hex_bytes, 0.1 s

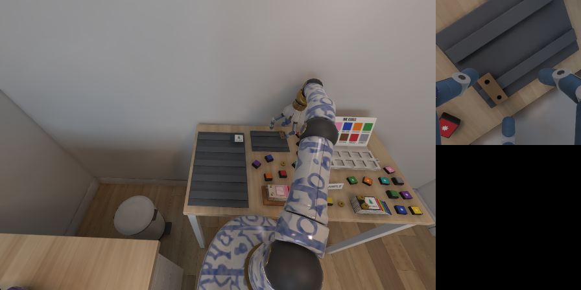R 322 683 652, -25 97 1, -44 -12 89, 79, tips 0 -48 147, 41 24 146, -41 24 146. Base. Camera 743, 0 78 62, 100 0 0

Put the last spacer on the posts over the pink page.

7F48018288058047F272C80081A8067F17F9800800800800800800800
